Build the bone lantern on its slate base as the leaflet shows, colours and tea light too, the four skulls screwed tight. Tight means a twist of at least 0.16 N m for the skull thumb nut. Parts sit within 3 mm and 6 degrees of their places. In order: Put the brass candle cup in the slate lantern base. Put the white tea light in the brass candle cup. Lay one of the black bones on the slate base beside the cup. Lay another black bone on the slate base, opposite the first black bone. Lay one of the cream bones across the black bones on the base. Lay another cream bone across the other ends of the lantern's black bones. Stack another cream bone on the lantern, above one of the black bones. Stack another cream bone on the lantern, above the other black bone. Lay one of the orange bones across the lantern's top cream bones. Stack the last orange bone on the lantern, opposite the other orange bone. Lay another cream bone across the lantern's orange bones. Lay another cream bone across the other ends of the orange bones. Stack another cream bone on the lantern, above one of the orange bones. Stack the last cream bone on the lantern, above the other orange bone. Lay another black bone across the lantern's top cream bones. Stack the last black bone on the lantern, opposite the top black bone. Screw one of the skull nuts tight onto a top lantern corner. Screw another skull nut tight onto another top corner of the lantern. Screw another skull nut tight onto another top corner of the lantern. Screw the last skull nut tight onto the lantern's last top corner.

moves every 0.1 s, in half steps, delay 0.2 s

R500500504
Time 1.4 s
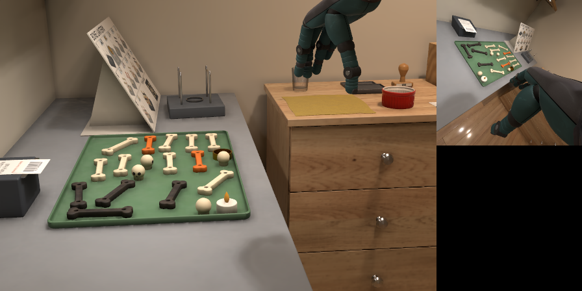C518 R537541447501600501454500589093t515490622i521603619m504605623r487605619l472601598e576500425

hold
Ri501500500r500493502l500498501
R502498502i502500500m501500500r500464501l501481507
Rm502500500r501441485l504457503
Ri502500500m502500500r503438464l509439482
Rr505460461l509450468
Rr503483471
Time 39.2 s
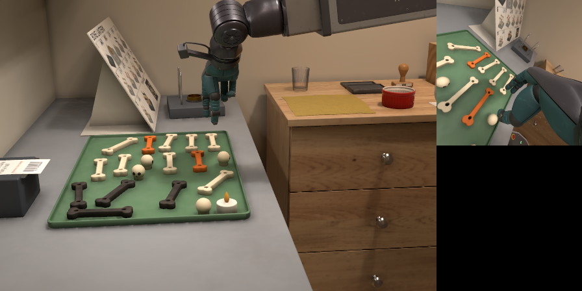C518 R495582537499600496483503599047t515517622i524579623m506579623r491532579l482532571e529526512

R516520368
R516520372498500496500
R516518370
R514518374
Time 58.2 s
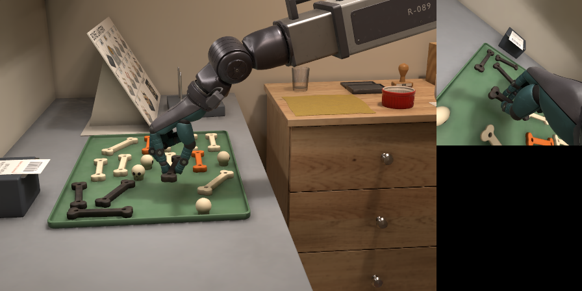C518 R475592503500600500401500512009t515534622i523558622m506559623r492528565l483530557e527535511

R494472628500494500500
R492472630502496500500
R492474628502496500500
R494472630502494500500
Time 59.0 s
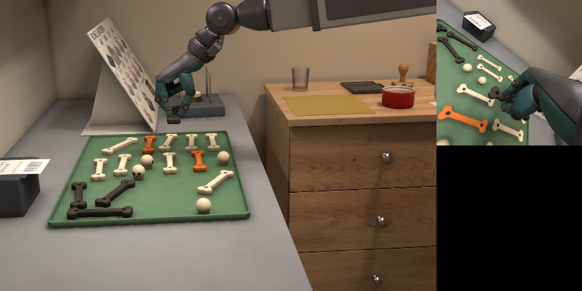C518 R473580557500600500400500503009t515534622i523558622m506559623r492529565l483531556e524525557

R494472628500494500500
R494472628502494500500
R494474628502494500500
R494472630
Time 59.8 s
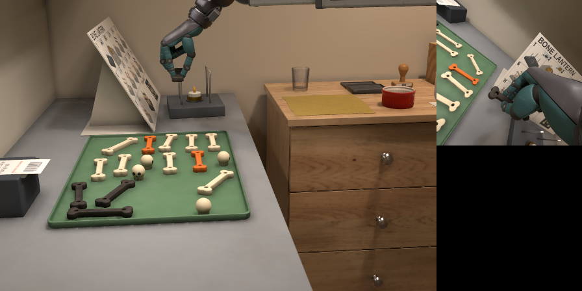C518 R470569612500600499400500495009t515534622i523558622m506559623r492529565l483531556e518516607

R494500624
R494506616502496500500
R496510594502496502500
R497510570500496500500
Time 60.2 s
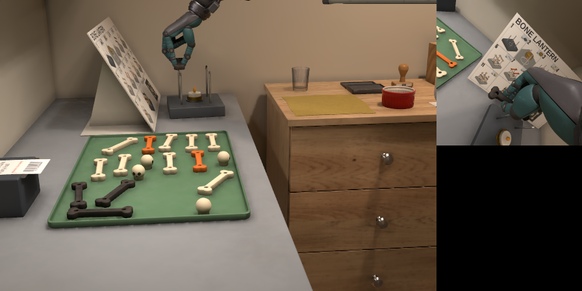C518 R469568639500600499400500491009t515534622i523558622m506559623r492529565l483531556e515516632

R499506542500498500500
R498502518
R500500504
hold
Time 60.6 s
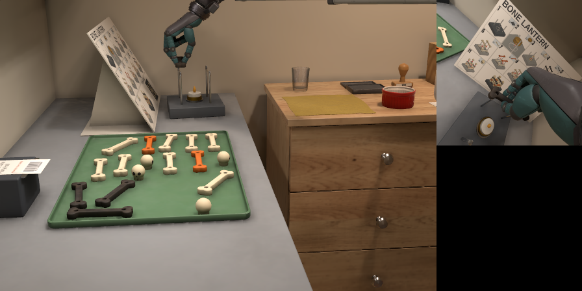C518 R469570652500600499401500489009t515534622i523558622m506559623r492529565l483531556e514517642

hold
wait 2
R498500498
hold
hold
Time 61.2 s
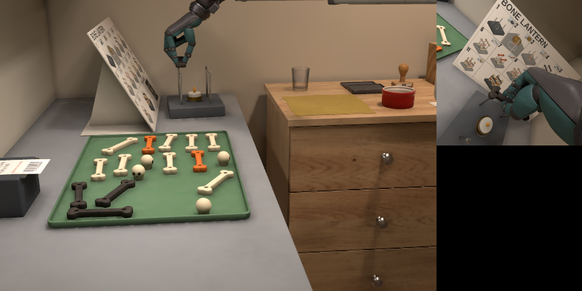C518 R469570651500600500401500489009t515534622i523558622m506559623r492529565l483531556e514517641

hold
R500508500500498500500
R498516502
R498516502
R500512500
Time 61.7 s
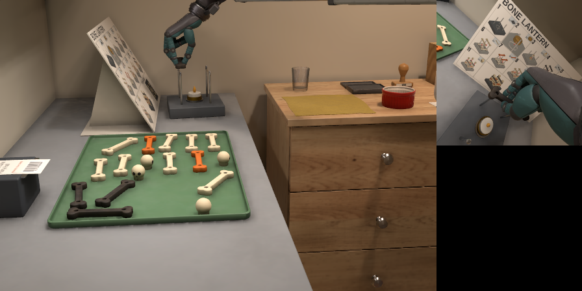C518 R468572652500600500401500488009t515534622i523558622m506559623r492529565l483531556e514519642

R500510500
R500510500
R500510500
R500508500
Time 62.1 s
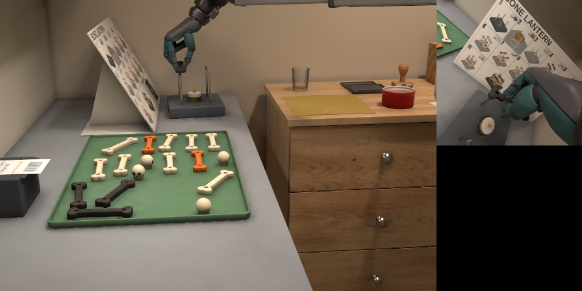C518 R468574652500600500401500488009t515534622i523558622m506559623r492529565l483531556e514521642

hold
R500502500
hold
hold
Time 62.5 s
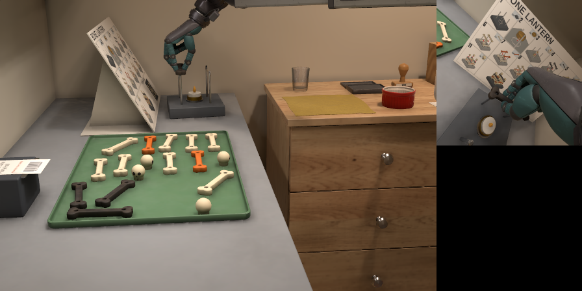C518 R469575651500600500401500488009t515534622i523558622m506559623r492529565l483531556e514522642

R498522502
R498544502500500498500
R496564500502500490500
R496572498504500482500
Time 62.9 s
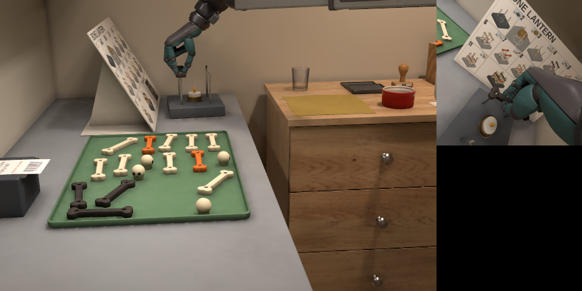C518 R468580652501600500401500488009t515534622i523558622m506559623r492529565l483531556e513526642

R494566500504500482500
R496550500502500486500t500507498i500496499m500497499
R498538500500500492500t500502499i500499499m500499499
R498528500t500499500i500501500m500501500r500500501l501500500
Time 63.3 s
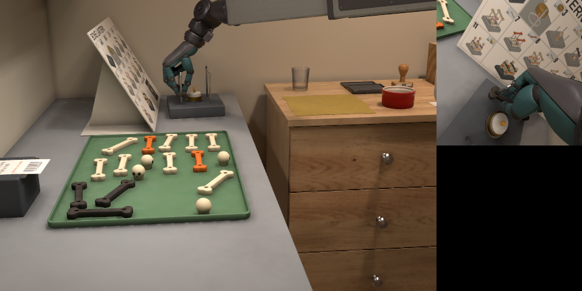C518 R468593652512599501401512488009t515534622i523558622m506559623r492529565l483531556e507535642

R500516500r500500501l500500501
Ri500501500m500501500r500500499l499500500
Rt500499500i500501500m500501500r500500499l499500500
R500500500t500497500i500504501m500503500l501500500
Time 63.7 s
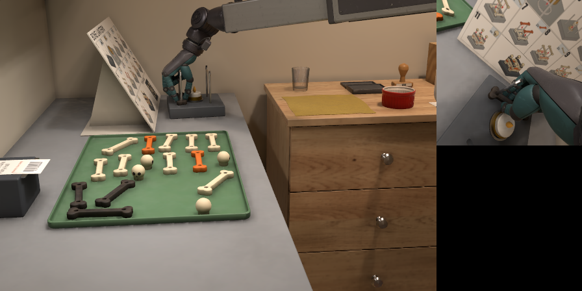C518 R468597652513599501402513488012t515532622i523559622m506560623r492529565l483531556e507538642

Rm500503500l501500500
Rt500496500
hold
hold
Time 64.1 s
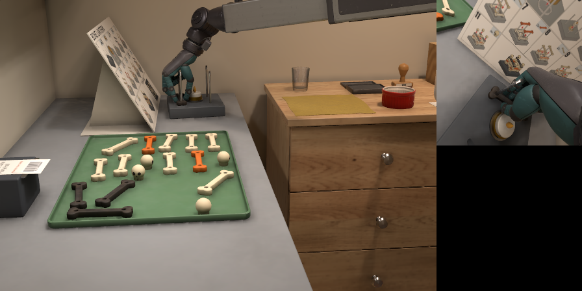C518 R468597651513599501402513488017t515531622i523563623m506563623r492529565l483531556e507539642

hold
R496496500i500499500
R494486500
R496464500t501500500i500501500m500501500r500500502l500500502
R498440500t500502500i500501500r499501505l500500504
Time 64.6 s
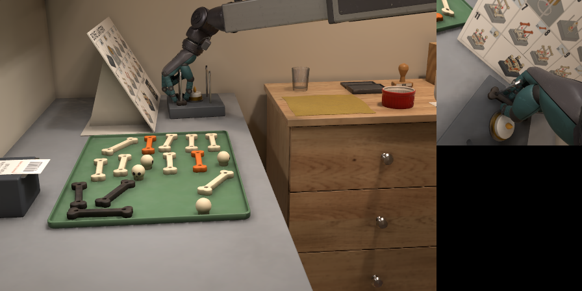C518 R467596651513599501402513488019t515529622i523563623m506563623r492529565l483531556e506537642

R500412500r500501505l499500507
R500396498t500501500i500502500m500502500l499500510
R500406488r500501503l500500505
R496428472500502500500r500501503l501500506
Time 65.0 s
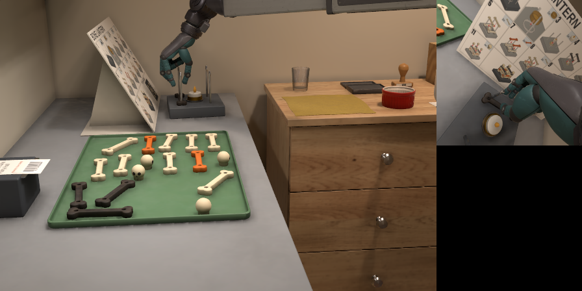C518 R467579651513599501402513488018t515530622i523564623m506564623r492529570l482531562e506523641

R491460442500504500500r499501503l501501504
R486486414500508502500r499501503
R482508390500510502500r499501503
R480520374498510502500r500501503l500501502
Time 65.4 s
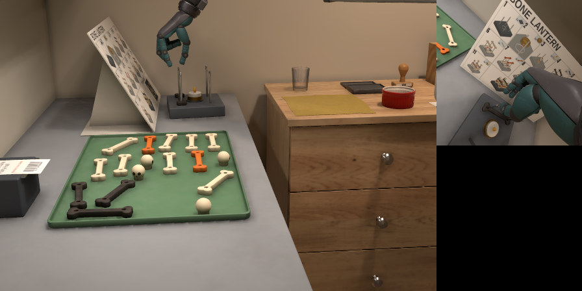C518 R466569640513599501401513492020t515530622i523565623m506566623r492531575l482531568e506514630

R480524368498510504500l500501502
R480526368498510504500l500501502
R482524368500510504500
R480524366500510504500
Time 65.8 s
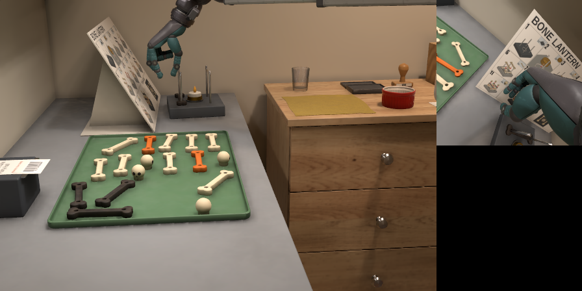C518 R461574609510599500401510500020t515530622i523565623m506566623r492532578l481532570e505518604

R480524370498512504500
R480526368498512502500
R482524368500510502500
R480524366500510504500
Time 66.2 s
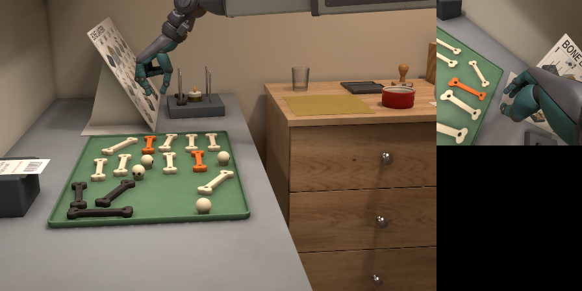C518 R457579581508600500401508509020t515530622i523565623m506566623r492532578l481532570e504523577

R480524366498510504500
R480524372498510504500
R480526370500510504500
R480524368500512504500
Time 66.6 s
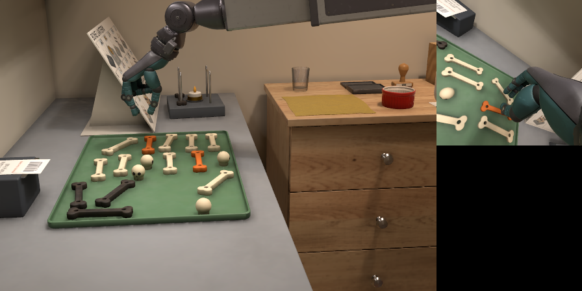C518 R453584556506600499401506515020t515530622i523565623m506566623r492532578l481532570e502528551

R480522368500512504500
R482524370500510502500
R482526370498510502500
R480524370498510504500
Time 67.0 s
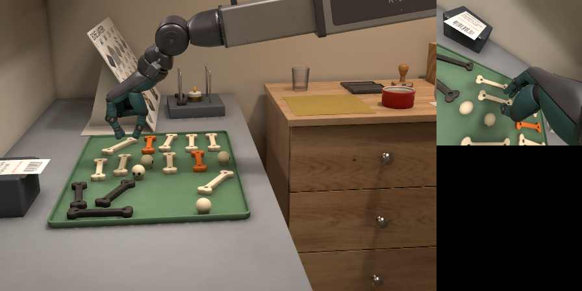C518 R449589527503600500403503524020t515530622i523565623m506566623r492532578l481532570e499533525

R482524380500510504500
R484524392500508502500
R489518418500506502500
R491512442500506502500
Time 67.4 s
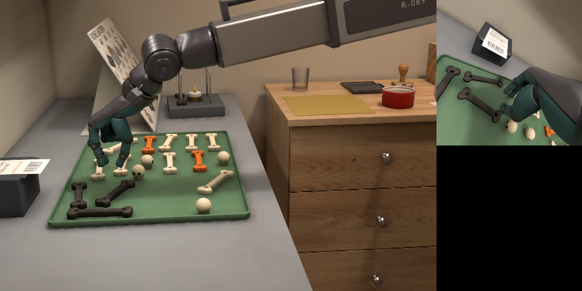C518 R445595501501600500405501531020t515530622i523565623m506566623r492532578l481532570e496538501

R495506470
R498502492498500500500
hold
hold
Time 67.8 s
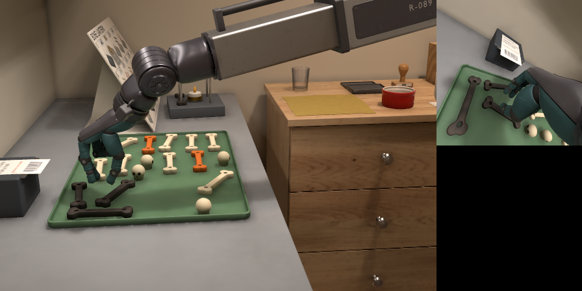C518 R443596493500600501406500533020t515530622i523565623m506566623r492532578l481532570e495540493

hold
hold
hold
R500500504
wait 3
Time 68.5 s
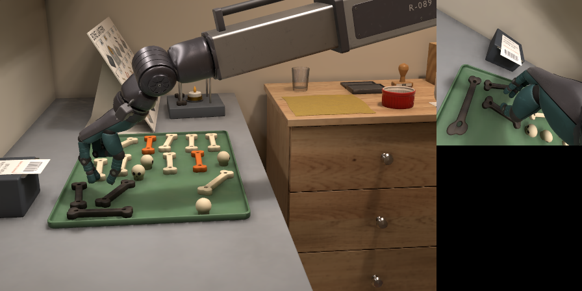C518 R444596493500600500406500533020t515530622i523565623m506566623r492532578l481532570e495540494

R510508502
R520520500500498500500
R520524500
R512524502
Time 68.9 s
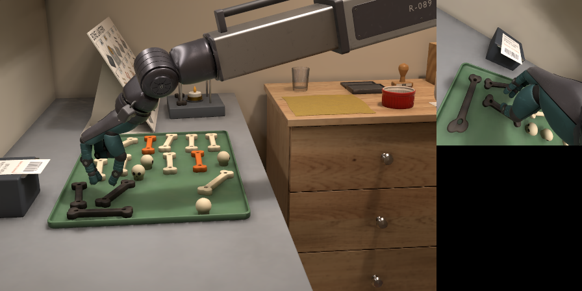C518 R446598493500600500405500532020t515530622i523565623m506566623r492532578l481532570e497542494

R506524502
R500520502498500500500
R500512502
R500506504
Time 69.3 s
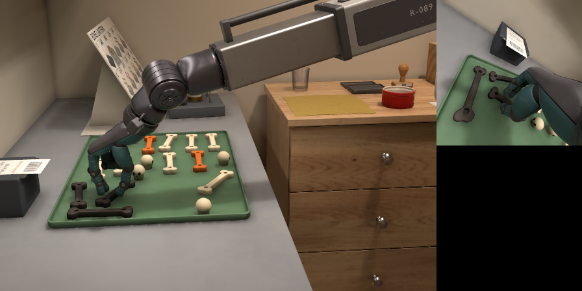C518 R447604493500600500405500532020t515530622i523565623m506566623r492532578l481532570e498546494

hold
Rt500502500i500498500m500498500
Rt500505500i500495500m500495500
Rt500505500
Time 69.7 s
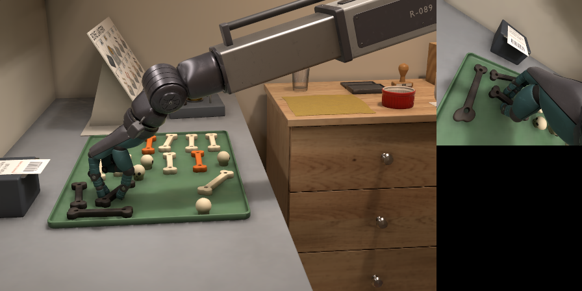C518 R447604493500600500405500532020t515530622i523565623m506565623r492532578l481532570e498547494

Rt500505500i500495499m500495500
Rt500504500i500496499m500495500
Rt500499500i500501500m500495500
Rt500504498i500499500m500498499r500499499l501500500
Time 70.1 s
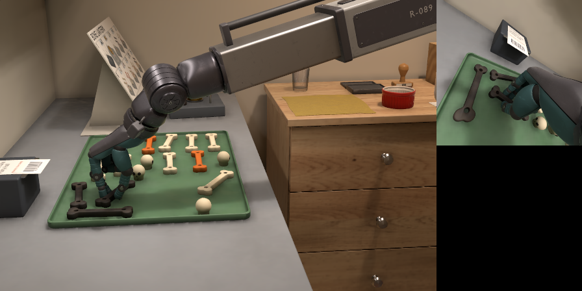C518 R447604493500600500405500532010t515534623i524560622m506560624r492532578l481532570e498547494

Rt501509496i499497499m500497497r500499496l501499497
Rt501513495i499495499m500496497l502499496
Rt501511496r500499496
Rt501509497r500499496l502500496
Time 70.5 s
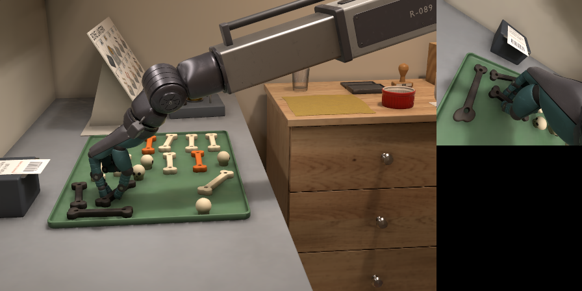C518 R447604493500600500405500532009t515536621i523560622m506560623r492531575l482532568e498547494

Rr500499496l501500496
Rr500499496
R500494502r500499496l501499496
R500472502r500499496l501500496
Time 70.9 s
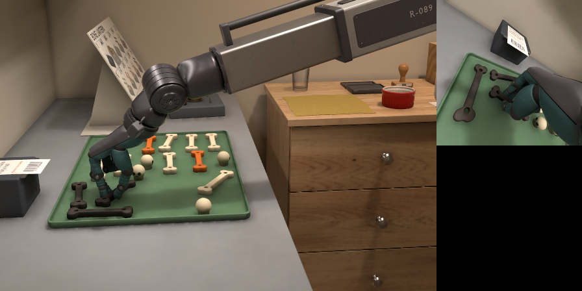C518 R447604493500600500405500532009t515536621i523560622m506560623r492530571l483531563e498547494

R500448504
R504436516500498500500r500499496l500500497
R509436534500496500500
R515452564500494500500r500500496l500500498
